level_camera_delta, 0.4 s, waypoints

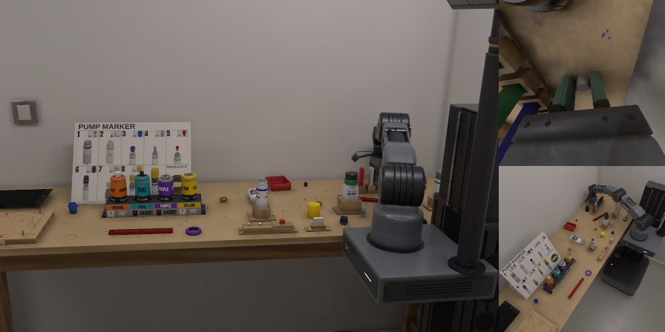R 526 630 1906, 0 100 0, -12 0 99, 28. Base. Camera 647, 0 29 96, 100 -1 0

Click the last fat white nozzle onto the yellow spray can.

R500500500500500500482 B500500500
